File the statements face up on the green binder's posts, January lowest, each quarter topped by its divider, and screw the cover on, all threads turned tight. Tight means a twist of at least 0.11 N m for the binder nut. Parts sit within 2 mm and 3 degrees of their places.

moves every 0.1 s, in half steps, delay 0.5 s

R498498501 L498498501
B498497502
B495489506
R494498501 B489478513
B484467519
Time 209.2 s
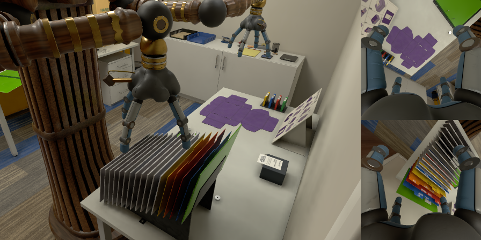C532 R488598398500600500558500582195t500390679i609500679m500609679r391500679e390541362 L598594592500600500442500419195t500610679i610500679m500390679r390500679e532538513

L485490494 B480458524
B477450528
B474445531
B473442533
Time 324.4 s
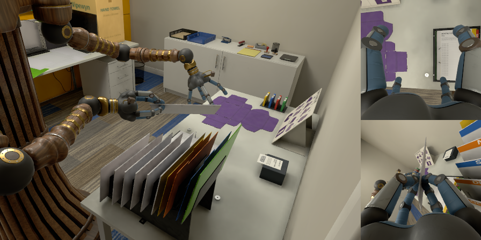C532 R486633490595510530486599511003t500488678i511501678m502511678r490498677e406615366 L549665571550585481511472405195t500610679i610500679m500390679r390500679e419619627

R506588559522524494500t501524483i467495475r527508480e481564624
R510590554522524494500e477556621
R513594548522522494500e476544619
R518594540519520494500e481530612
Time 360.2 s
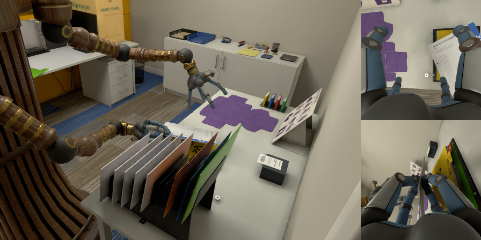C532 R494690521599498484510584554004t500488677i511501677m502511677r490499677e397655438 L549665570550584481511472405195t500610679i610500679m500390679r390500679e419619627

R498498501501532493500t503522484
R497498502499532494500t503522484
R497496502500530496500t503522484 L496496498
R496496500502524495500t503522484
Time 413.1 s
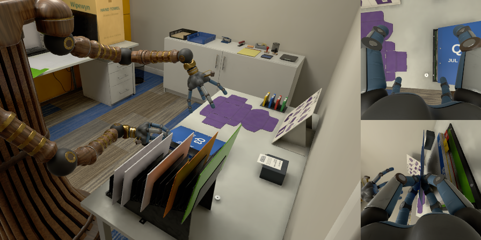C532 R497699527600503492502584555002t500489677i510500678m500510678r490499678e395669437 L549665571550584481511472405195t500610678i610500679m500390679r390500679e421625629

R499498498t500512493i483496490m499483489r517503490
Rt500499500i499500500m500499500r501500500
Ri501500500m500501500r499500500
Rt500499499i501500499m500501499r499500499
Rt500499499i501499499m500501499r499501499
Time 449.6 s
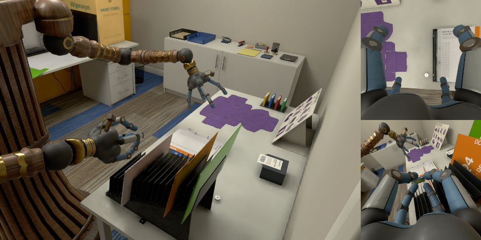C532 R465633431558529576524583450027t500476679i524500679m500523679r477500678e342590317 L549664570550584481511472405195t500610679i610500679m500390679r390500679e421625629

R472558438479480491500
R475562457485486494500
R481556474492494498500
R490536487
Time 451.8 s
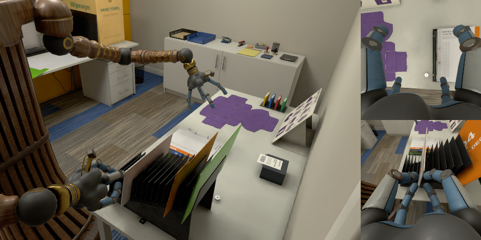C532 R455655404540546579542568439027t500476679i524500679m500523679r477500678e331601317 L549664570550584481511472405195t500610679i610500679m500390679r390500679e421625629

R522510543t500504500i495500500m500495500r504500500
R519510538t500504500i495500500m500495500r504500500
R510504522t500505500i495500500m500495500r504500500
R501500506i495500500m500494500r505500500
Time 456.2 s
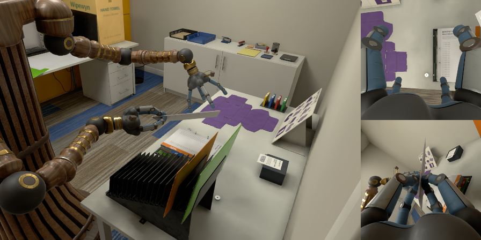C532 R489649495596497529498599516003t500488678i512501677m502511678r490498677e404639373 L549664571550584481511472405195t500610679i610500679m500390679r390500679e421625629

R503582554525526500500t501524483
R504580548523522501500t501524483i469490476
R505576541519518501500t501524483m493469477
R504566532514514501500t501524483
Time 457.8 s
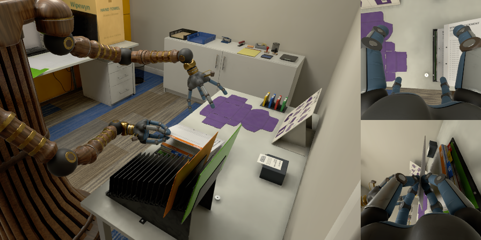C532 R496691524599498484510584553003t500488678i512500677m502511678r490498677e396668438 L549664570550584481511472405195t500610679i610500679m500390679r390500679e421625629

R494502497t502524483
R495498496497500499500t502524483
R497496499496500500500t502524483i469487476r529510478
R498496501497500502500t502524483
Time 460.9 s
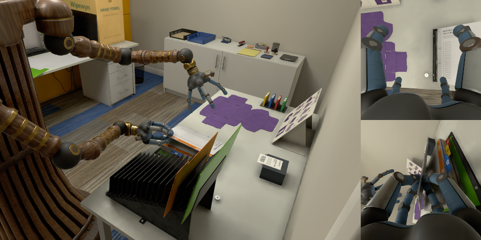C532 R498696527599501484508586550010t500485678i515501678m502514678r486498677e397666443 L549664570550584481511472405195t500610679i610500679m500390679r390500679e421625629

R482508508512484533500t500497501i504499500m498506501r496501501
R484508504512486533500t500496501i505499501m498508502r494501502
R485506506511486531500t500496501i505500501m499504501r495501501
R492504507507490521500t500496500i505500500m500503500r495501500
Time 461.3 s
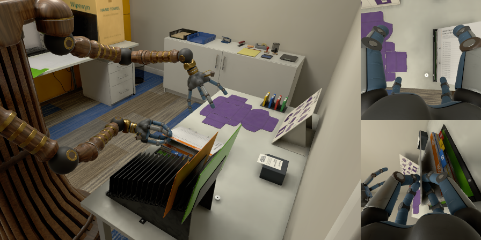C532 R495699529598520492487582556011t500484678i516500678m502515677r485498677e395669435 L549664570550584481511472405195t500610679i610500679m500390679r390500679e421625629

R504498502t500497500m500501500r497500500
R505496502i502500500
R497498499
R467498478i499500500
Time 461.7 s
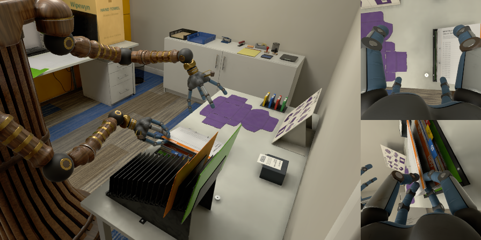C532 R492702531590544505462571560022t500480679i522499678m500522679r480499678e394671428 L549664571550584481511472405195t500610679i610500679m500390679r390500679e421625629

R436494456
R443470452498496492500i498499500e464524449
R467440461494492485500i498500500
R491418468489488481500i498500500
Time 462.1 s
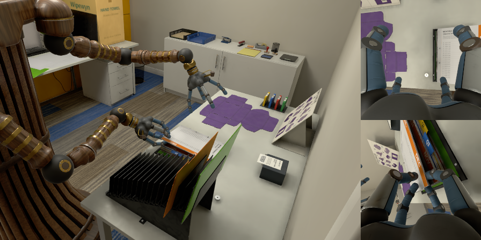C532 R492702532587549509456567560028t500476679i527500679m500524679r477500678e394670428 L549665571550584481511472405195t500610679i610500679m500390679r390500679e421625629

R505404472485484478500
R511402466484480477500
R510404457483480475500
R510408448482480473500
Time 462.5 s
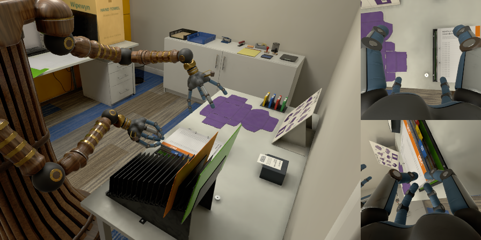C532 R482698524588546511457569558028t500476679i526500679m500524679r477500678e387675417 L548664570550584481511472405195t500610679i610500679m500390679r390500679e421625629

R510412444482478473500e525446406
R513414438483478475500
R513416430482478476500
R512420424482478476500
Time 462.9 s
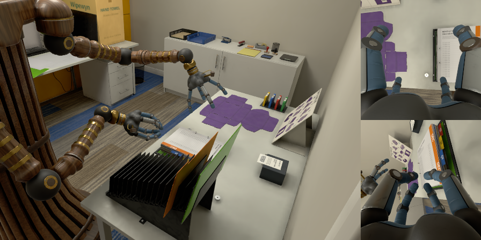C532 R483677518593533519462581545028t500476679i524500679m500524679r477500678e391670403 L549665571550584481511472405195t500610679i610500679m500390679r390500679e421625629

R513424421483480478500
R513430417484480479500
R512432412482480480500
R510436409480480481500
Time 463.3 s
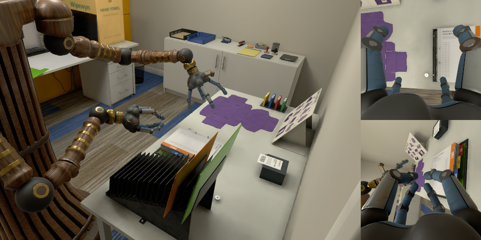C532 R486658506594518530473592528028t500476679i524500679m500524679r477500678e394657381 L549664570550584481511472405195t500610679i610500679m500390679r390500679e421625629

R512438408480480481500
R513442405481480483500
R514446403479480484500
R513448401479480484500
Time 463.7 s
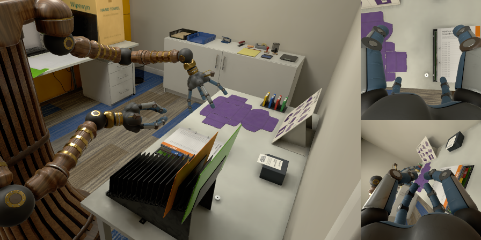C532 R489642489590508543486598512028t500476679i524500679m500524679r477500678e391638357 L549664570550584481511472405195t500610679i610500679m500390679r390500679e421625629

R512452399479480487500
R512458396477480488500
R512460396477480488500
R511464395477480488500
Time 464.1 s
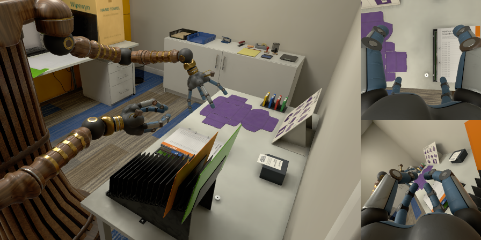C532 R492629469584504555499600495028t500476679i524500679m500524679r477500678e381616337 L549664570550584481511472405195t500610679i610500679m500390679r390500679e421625629

R510466396475480489500
R509472394473480490500
R509476394474478491500e478480490
R509480394473478492500e490482494
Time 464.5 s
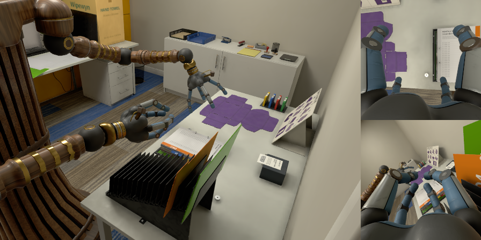C532 R494619447575506566511597479028t500476679i524500679m500524679r477500678e367601326 L549664570550584481511472405195t500610679i610500679m500390679r390500679e421625629

R509484394472478491500e502484499
R507494395472478491500e513482502
R506502398470478492500
R504512401471478493500
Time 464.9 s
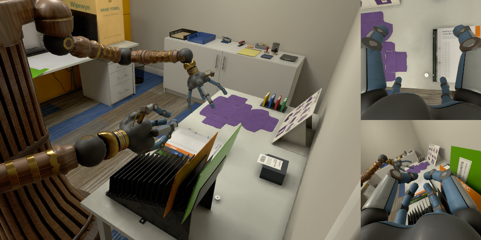C532 R497613424565514574523590463028t500476679i524500679m500524679r477500678e358595322 L549664570550584481511472405195t500610679i610500679m500390679r390500679e421625629

R501520405471478493500
R496540415474480494500
R494560428475482496500
R490566450483488498500e521506509
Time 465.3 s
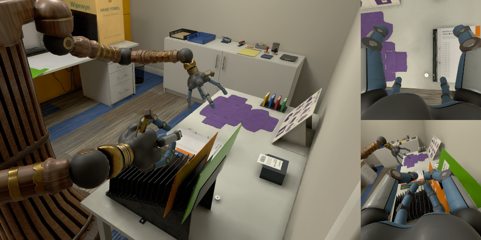C532 R498611401554527580536578449028t500476679i524500679m500524679r477500678e359591321 L549665570550584481511472405195t500610679i610500679m500390679r390500679e421626629

R488558475491496500500e512516505
R491536492e506516503
Re506508503
hold
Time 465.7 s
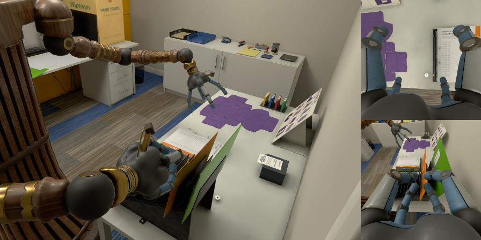C532 R498619381543541580548565441028t500476679i524500679m500524679r477500678e363590323 L549664570550584481511472405195t500610679i610500679m500390679r390500679e421626629

hold
R498500501
hold
R498500501
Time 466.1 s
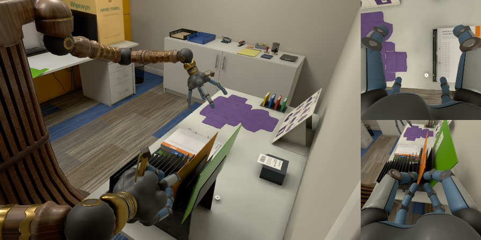C532 R496629375540546579550561439028t500476679i524500679m500524679r477500678e363593323 L549664570550584481511472405195t500610679i610500679m500390679r390500679e421625629

R498500501
hold
hold
R502502508504504507500
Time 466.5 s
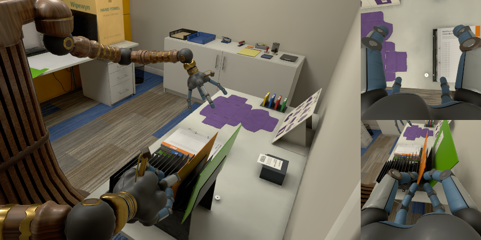C532 R496629375540546579550561439028t500476679i524500679m500524679r477500678e363593323 L549664570550584481511472405195t500610679i610500679m500390679r390500679e421625629

R509506516508508514500
R516508521511512519500
R518510524510514522500
R520510530507510517500e527490512
R520510539504504507500t500503500i498500500m500497500r502500500e536496514
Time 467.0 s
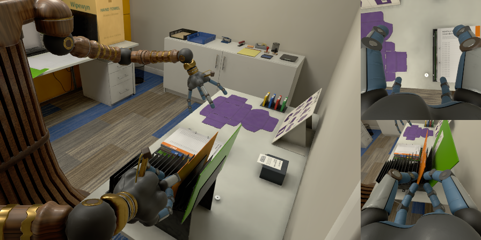C532 R497629376540546579548563439028t500476679i524500679m500524679r477500678e364593323 L549664570550584481511472405195t500610679i610500679m500390679r390500679e421625629

R521510541t500505500i496500500m500495500r504500500
R522512543t500505500i495500500m500495500
R520510539t500505500i495500500m500495500r504500500
R517508534t500505500i495500500m500494500r504500500
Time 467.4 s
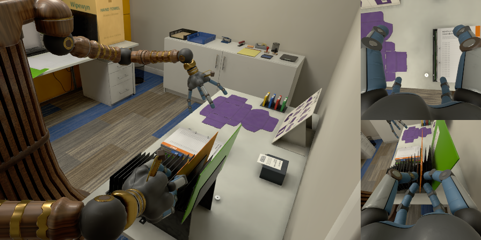C532 R501632382540546579533573440028t500476679i524500679m500524679r477500678e368591325 L549664570550584481511472405195t500610679i610500679m500390679r390500679e421625629

R509504520t500505500i495500500m500494500r504500500
Rt500505500i495500500m500494499r505500500
Rt500505500i495500500m500494499r505500500
Rt500501500i494500500m500499500r505500500
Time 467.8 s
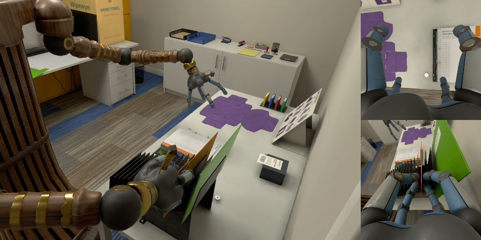C532 R507635391540546579533574441017t500482679i519500679m500519679r481500679e374592328 L549664570550584481511472405195t500610679i610500679m500390679r390500679e421625629

Rt500500499i499500499r505500500
Rt500503498i497500498m500497498r502500499
R497498499501500502500t500513494i484500491m500483491r514501491
R497496499t500521488i472500481m499471481r526501481
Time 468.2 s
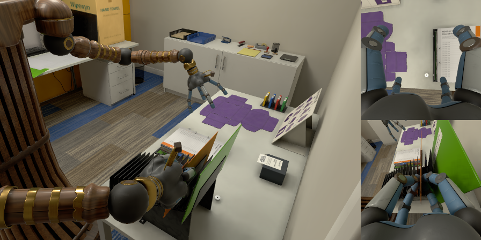C532 R508635393540546579533574441007t500487680i515500680m500513680r486500679e376593329 L549664570550584481511472405195t500610679i610500679m500390679r390500679e421625629

R499486498t500526483i464499473m499464473r534500474
R501470497
R503446494i466499474r532500475
R507422492m499466474e517458506
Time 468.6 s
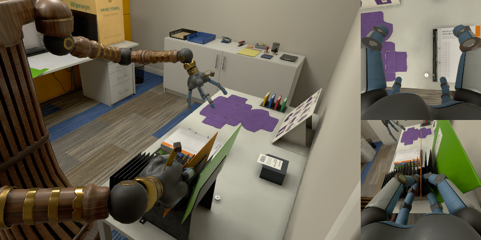C532 R508635393540546579532574441004t500488679i513500679m501512679r488500679e376593329 L549664570550584481511472405195t500610679i610500679m500390679r390500679e421625629

R511404491e518446508
R513394490e523444512
R512390489e520446514
R514390488e522448518
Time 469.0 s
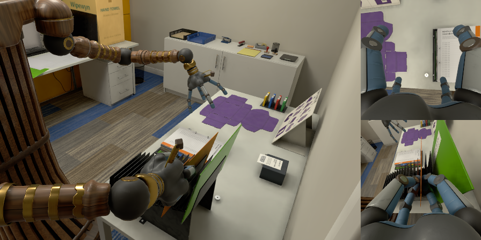C532 R509629393539546579532574441001t500490679i511501678m501511678r490500678e377589329 L549664570550584481511472405195t500610679i610500679m500390679r390500679e421625629

R515392489e524450521
R511394496503502498500
R508412526512510500500
R504436560520520503500
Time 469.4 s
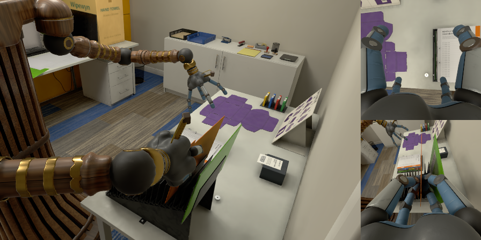C532 R512607391539547579532574441001t500490678i511501678m501511678r490500678e380576330 L549665571550584481511472405195t500610679i610500679m500390679r390500679e421626629

R491472586524524502500
R477502598529526502500i466498475e461512476
R469526600529526502500e461520476
R466538598527528503500
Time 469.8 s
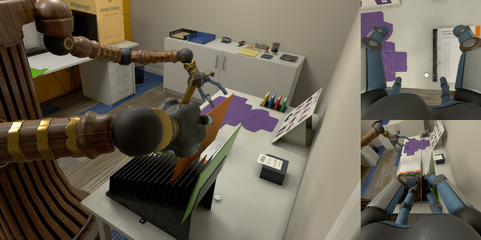C532 R516585392542544579530576442001t500490678i511501678m501511678r490500678e382566333 L549665570550584481511472405195t500610679i610500679m500390679r390500679e421625629

R465546596529528502500
R465550596529526502500
R465554593527526503500
R465554593527526503500
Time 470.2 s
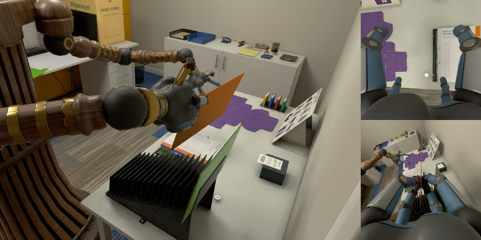C532 R514584413555531577517586453001t500490679i511501678m501511678r490500678e374565329 L549664571550584481511472405195t500610679i610500679m500390679r390500679e421625629

R466556590527526503500
R465560589527524503500e551554521
R466562586527526503500e559580526
R468562585527526503500e569598541
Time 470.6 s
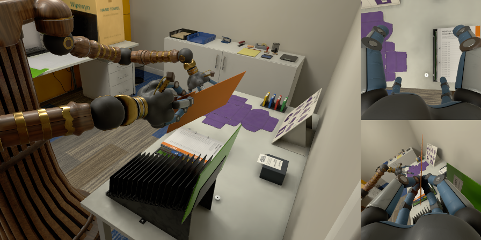C532 R508594433570518569507595469001t500490679i511501678m501511678r490500678e372568327 L549664570550584481511472405195t500610679i610500679m500390679r390500679e421625629

R470564586525526504500e573614551
R472564585525526504500
R474568584527526503500
R475566581526528501500
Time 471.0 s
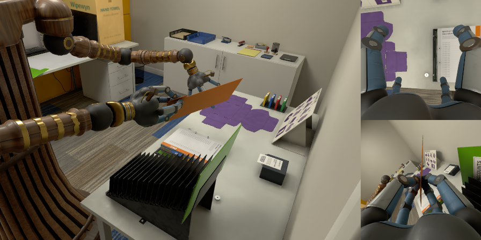C532 R501607453582507557500599488001t500490679i511501678m501511678r490500678e382578332 L549665571550584481511472405195t500610679i610500679m500390679r390500679e421625629

R474570579527528503500
R475574578527526503500i467497475m498466474r531500476
R479576576526526501500
R481576575526528501500
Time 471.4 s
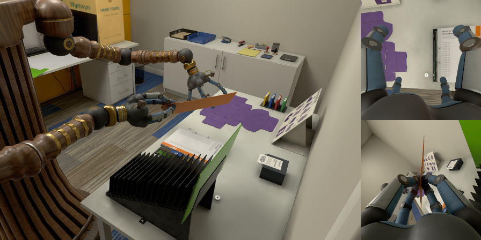C532 R496621471591501541495600508001t500490679i511501678m501511678r490500678e396606345 L549664571550584481511472405195t500610679i610500679m500390679r390500679e421626629

R482578574527528503500e502606637
R483582572527526503500
R487584567524526502500
R491586565523524503500
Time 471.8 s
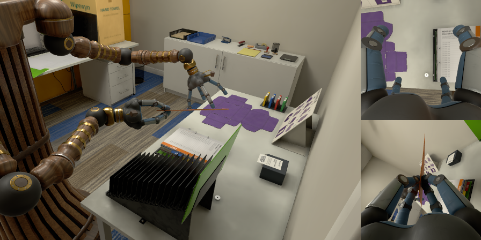C532 R492637488598497522496596529001t500490679i511501678m501511678r490500678e403637370 L549664571550584481511472405195t500610679i610500679m500390679r390500679e421625629

R494588559517518502500
R500592553512510500500
R507594544506504499500e493516568
R510592538
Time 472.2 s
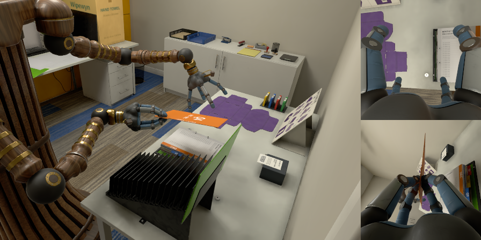C532 R489656503600498501501588547001t500490679i511501678m501510678r490500678e402658399 L549665571550584481511472405195t500610679i610500679m500390679r390500679e421625629

R514578529
R511560519
R507530508
hold
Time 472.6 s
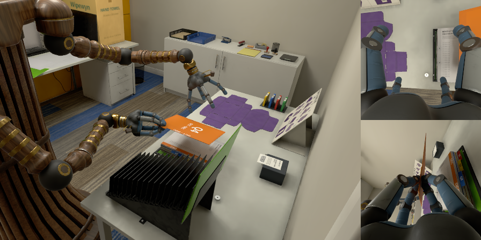C532 R489676515600500492505583555001t500490679i511501678m501511678r490500678e398667419 L549664571550584481511472405195t500610679i610500679m500390679r390500679e421625629

R501496497
hold
hold
hold
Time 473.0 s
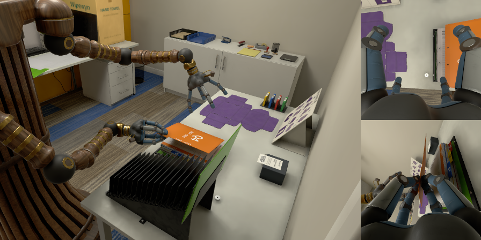C532 R491690520600499492505583555001t500490679i511501678m501511678r490500678e397668427 L549665571550584481511472405195t500610679i610500679m500390679r390500679e421625629

R499496498
R499494498
Rt501524483i467496475
hold
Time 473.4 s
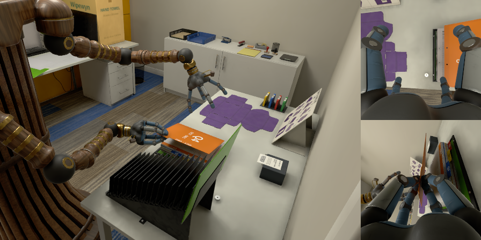C532 R491690520600500492504583555001t500490679i511501678m501510678r490500678e397668426 L549664571550584481511472405195t500610679i610500679m500390679r390500679e421625629

hold
R509508516499502498500
R520520532
R518524531
R509522520
R502518508500500500500
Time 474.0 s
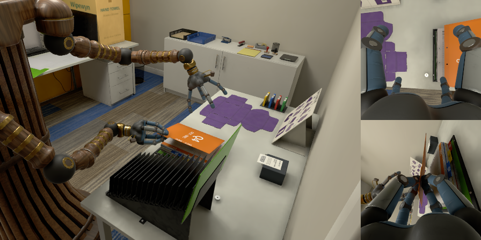C532 R491690520600500492504584555001t500490679i511500678m501510678r490500678e397668426 L549664571550584481511472405195t500610679i610500679m500390679r390500679e421625629

R497510499
R494504494
R494500497
R497498499495500503500
